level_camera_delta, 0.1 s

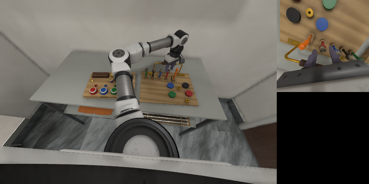R 231 479 530, 0 100 0, -87 0 -49, 41. Base. Head 4 56. Camera 597, 0 83 56, 100 0 0

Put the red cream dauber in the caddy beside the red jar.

R500522500 B500500500
